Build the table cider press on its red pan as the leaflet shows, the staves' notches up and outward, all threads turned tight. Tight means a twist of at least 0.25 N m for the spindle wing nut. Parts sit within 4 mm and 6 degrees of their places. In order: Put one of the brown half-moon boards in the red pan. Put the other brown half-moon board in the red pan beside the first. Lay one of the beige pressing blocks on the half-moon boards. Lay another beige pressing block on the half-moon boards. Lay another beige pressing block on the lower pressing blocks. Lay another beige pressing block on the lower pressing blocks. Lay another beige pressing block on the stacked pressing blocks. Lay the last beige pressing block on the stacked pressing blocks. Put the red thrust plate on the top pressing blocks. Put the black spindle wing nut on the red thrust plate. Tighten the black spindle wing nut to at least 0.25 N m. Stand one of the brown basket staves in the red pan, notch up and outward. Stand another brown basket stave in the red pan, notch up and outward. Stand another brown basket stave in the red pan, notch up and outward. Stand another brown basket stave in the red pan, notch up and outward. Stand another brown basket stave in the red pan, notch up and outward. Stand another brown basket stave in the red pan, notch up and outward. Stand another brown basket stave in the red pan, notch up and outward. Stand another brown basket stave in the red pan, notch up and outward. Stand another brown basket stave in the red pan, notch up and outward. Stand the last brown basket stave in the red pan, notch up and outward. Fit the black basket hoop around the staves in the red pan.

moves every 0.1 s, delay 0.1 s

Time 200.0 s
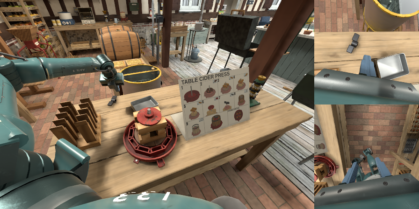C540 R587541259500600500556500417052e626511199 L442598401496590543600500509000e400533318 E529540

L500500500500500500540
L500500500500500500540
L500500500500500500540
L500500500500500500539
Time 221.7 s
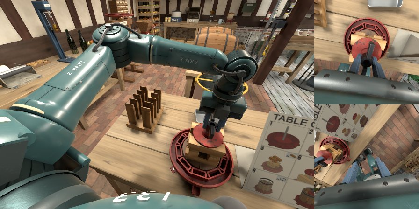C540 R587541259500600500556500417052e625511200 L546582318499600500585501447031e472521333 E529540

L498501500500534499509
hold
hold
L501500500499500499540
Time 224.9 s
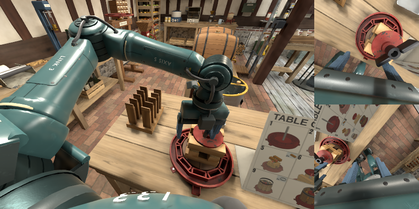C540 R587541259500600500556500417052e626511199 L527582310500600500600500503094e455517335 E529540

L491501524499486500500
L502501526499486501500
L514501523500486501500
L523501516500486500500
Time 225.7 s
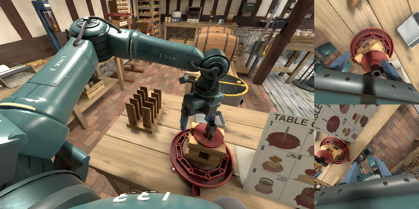C540 R587541259500600500556500417052e626511199 L537582321499600499590501544094e466517334 E529540

L520501468500486500500
L510500463500486499500
L499500463500486499500
L489501468499486500500
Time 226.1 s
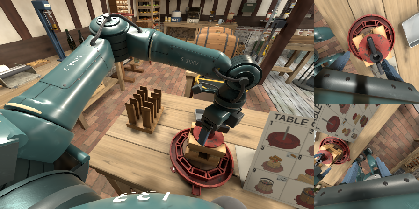C540 R587541259500600500556500417052e625511199 L544583307500600501578500562094e475514331 E529540

L480501476499486500500
L475500485500486500500
L473500497500486500500
L476501508500485500500e475494504
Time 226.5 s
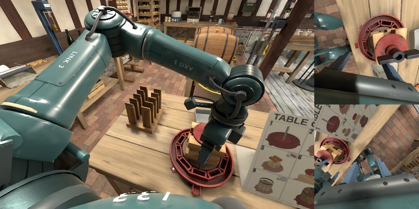C540 R587541259500600500556500417052e625511200 L536583298500600500563500577094e469512331 E529540

L483501518499485500500e478497503
L492501525500486501500
L503501529500486501500
L514501528500486500500
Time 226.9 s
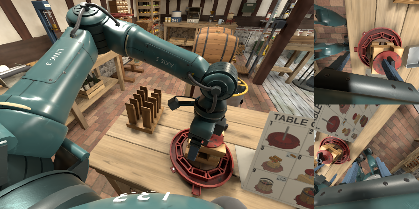C540 R587541259500600500556500417052e626511200 L530583306500600500545500589094e462511333 E529540

L524501523500485500500
L530502518500486500500
L522501508500491500500
hold
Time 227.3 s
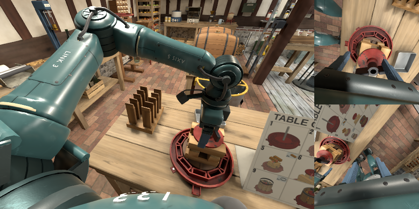C540 R587541259500600500556500417052e626511199 L540583315499600500527500596094e469513332 E529540

hold
hold
L516501496500495500500
L531501491500489500500
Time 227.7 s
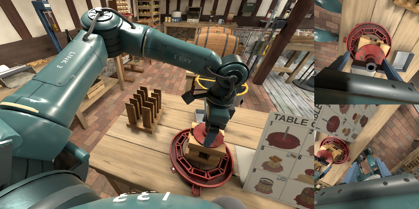C540 R587541259500600500556500417052e626511200 L541583315500600500524500597094e472513331 E529540

L535501482499486500500
L528501475499486500500
L517501470500486499500
L506500469500486499500e514490489
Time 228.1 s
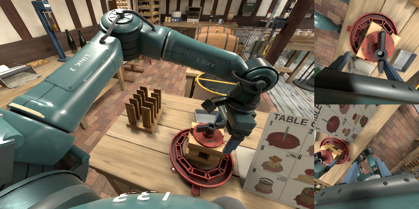C540 R587541259500600500556500417052e625511199 L554584307499600500504500600094e484513326 E529540

L494500471500486500500
L485500477500485500500
L478501487500485500500
L475501498499486500500
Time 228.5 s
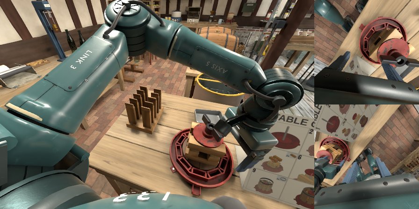C540 R587541259500600500556500417052e625511200 L551584296500600500482500598094e483508324 E529540

L476501511499486500500
L481500521500485500500
L489501529500485501500
L498501533500486501500
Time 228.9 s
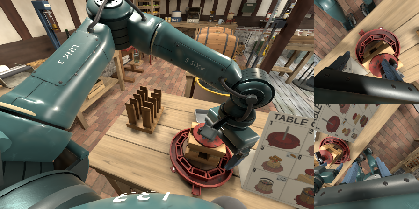C540 R587541259500600500556500417052e626511199 L542584301501600500462500592094e474507328 E529540

L510501534500486500500
L521501531500486500500
L530501524500486501500
L535501515500486500500
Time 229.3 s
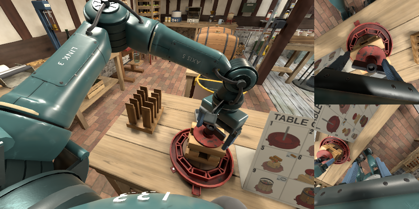C540 R587541259500600500556500417052e626511199 L548585315500600499443500582094e478510328 E529540

L536501502501486500500
L531501494501487500500
L512500497500492500500
L492500505500497499460
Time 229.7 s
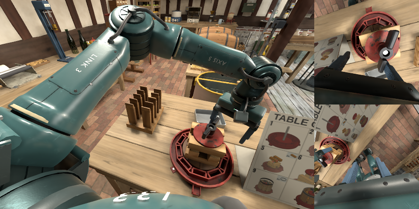C540 R587541259500600500556500417052e625511200 L561585316499600500428499570094e488512324 E529540

L479500508500499499460e480492507
L476500505500500500460
L478500501500501500463
L481500498
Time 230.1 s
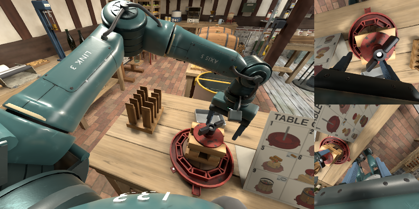C540 R587541259500600500556500417052e626511199 L553585318500600500427500569071e480509327 E529540

L483500498500500500500
L487500498
L492500500
L496500502500500500460
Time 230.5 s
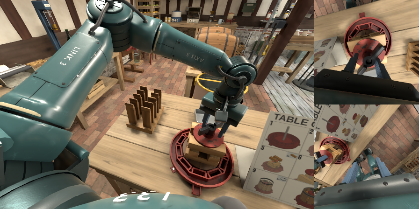C540 R587541259500600500556500417052e626511199 L546585317500600500427500569048e475508328 E529540

L498500502500500500460
L500500500500500501461
hold
L500500500
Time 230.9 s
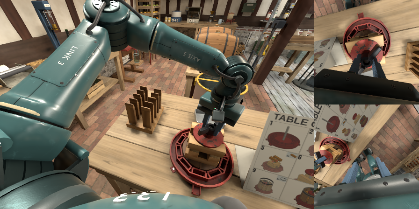C540 R587541259500600500556500417052e625511200 L545585318499600500427499569031e475508328 E529540

hold
hold
L500500500500521499500
L500500500500543499500
L500500500500552499500
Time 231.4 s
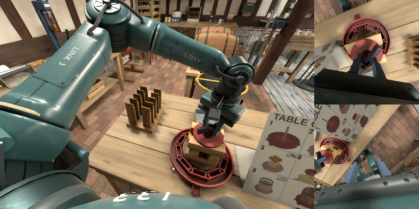C540 R587541259500600500556500417052e625511199 L545585318499600500452499587031e474510329 E529540

L500500500500551499500
L500500500500551499500e497508504
L500500499499552499500
L500500499499552499500
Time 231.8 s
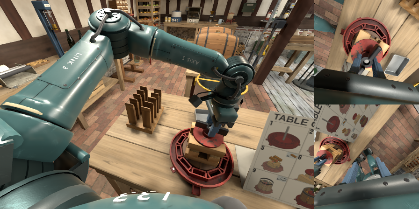C540 R587541259500600500556500417052e625511199 L545585318499600501526500597031e474514331 E529540

L500500499499552499500
L500500499499552499500e498507503
L500499499499552499500
L499499499500552500500
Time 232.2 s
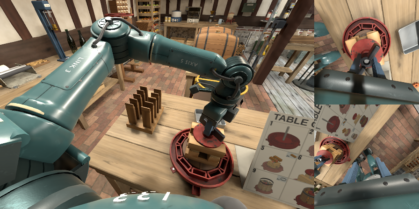C540 R587541259500600500556500417052e625511199 L546586318500600500585500553031e473518332 E529540

L499499499500550500500
L499499499500533500500
L499500499500514500500
hold
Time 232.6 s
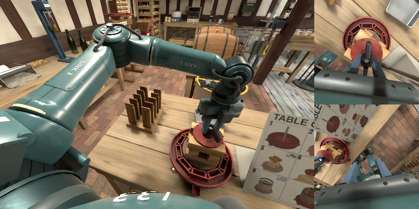C540 R587541259500600500556500417052e625511199 L546585318500600500600500508031e473520333 E529540

hold
L499500500500500500500
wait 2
L499500500500512500500
L499500500500525500500
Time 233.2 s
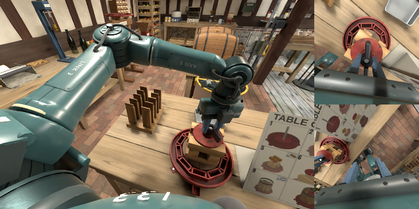C540 R587541259500600500556500417052e625511199 L546585318500600500600500501031e473521333 E529540

L499500500500530499500e500500500
L500500500500530499500
L499500500501520499500
hold
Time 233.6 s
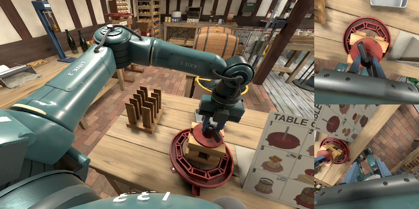C540 R587541259500600500556500417052e625511199 L546585318499600500594501465032e473521333 E529540

L500500500
hold
hold
L500500500499509499500
L500500500499515499500
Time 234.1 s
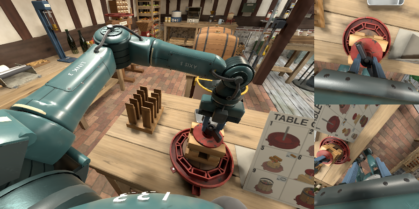C540 R587541259500600500556500417052e625511199 L546585318500600500592500460031e473521333 E529540

L500500500500511500500
hold
hold
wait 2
L499500499500504499521
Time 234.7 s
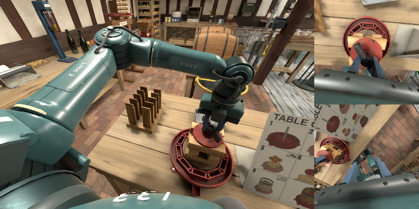C540 R587541259500600500556500417052e625511199 L546585318499600500589501454031e473522333 E529540

hold
hold
hold
hold
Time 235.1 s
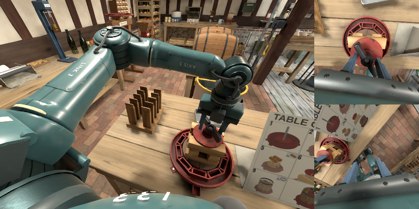C540 R587541259500600500556500417052e626511199 L545585317500600500588500452052e472522333 E529540

hold
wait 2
L500487500
L499474501500499500500
L494466504500490500500
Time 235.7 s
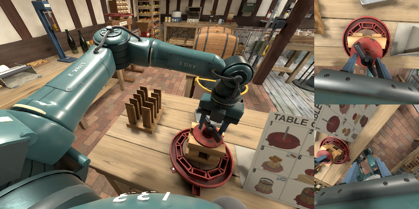C540 R587541259500600500556500417052e625511199 L545582317500600500587500451052e472519333 E529540

L487466508500479500473
L475472516500471500500
L464481523500467501500
L456489527500466501500e455492502
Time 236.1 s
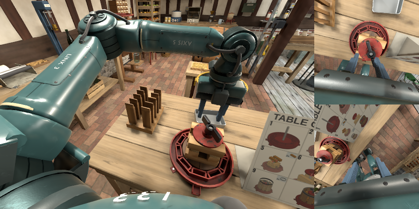C540 R587541259500600500556500417052e625511200 L538569322500600500598500482036e460513333 E529540

L453494529500467500500e452495500
L453498529500468500500e452500498
L453502529500469501500e454503496
L454506529500469501500
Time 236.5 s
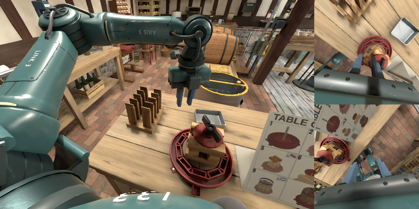C540 R587541259500600500556500417052e626511199 L518567334500600500595500531025e440513333 E529540

L454509529500469500500
L454514528500468500500
L457518527500468501500
L462525524500468501500
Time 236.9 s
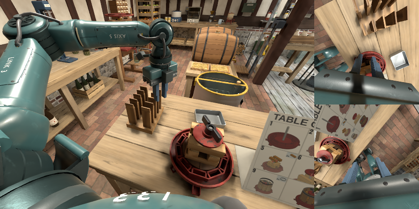C540 R587541259500600500556500417052e626511199 L498571346501600500570499571025e423519329 E529540

L468529520500469501500e478513493
L479527513500476500500e486509495
L490522506500484500500
L497512502500492500500
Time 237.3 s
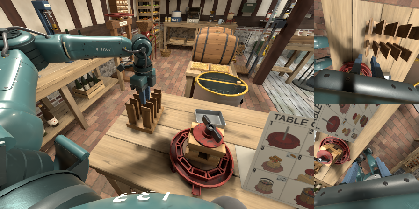C540 R587541259500600500556500417052e626511199 L486583354500600500537500593025e416523327 E529540

L500504500
hold
hold
hold
L501511499500500501500
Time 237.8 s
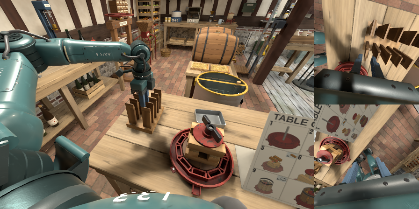C540 R587541259500600500556500417052e626511199 L486585354500600500533500594025e416523327 E529540

L502522499
L502525499
L501520500501500500500
L500511500
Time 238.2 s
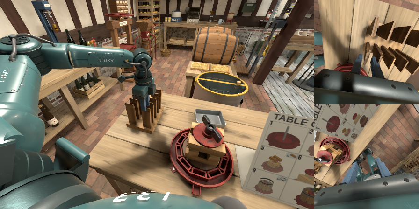C540 R587541259500600500556500417052e625511199 L486593353499600500533500595025e417526328 E529540

hold
L500500500
L500500500500500500474
hold
